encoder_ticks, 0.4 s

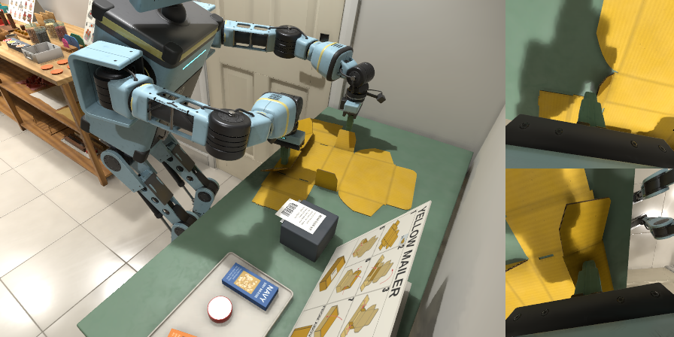R joints 110 16 -100 94 -98 79 1, 473 -26 37, 0 -1 -100, -98 20 -1, 0. L joints 112 17 -95 46 -89 82 -160, 667 194 70, 0 -1 -100, -17 -99 1, 0. Torso joints 402. Base. Camera 625 -886 715, -23 74 -64, 96 29 0
3300,2228,911,3116,933,2950,2061,0,3320,2239,965,2574,1039,2977,227,0,402,0,0,2048

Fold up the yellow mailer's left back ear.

3291,2227,907,3108,934,2944,2054,0,3279,2196,1005,2566,1076,2937,240,0,401,0,0,2048
